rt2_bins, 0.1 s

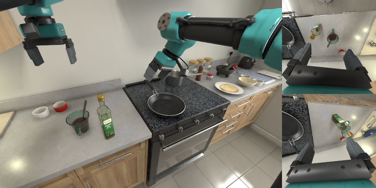R 518 -165 380, 13 45 -88, -55 78 31, 94. L 495 191 480, 0 0 -100, 0 100 0, 94. Camera 57 -16 601, 82 -15 -55, -18 -98 0

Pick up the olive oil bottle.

0 132 134 122 136 123 139 0 128 128 128 128 128 128 0
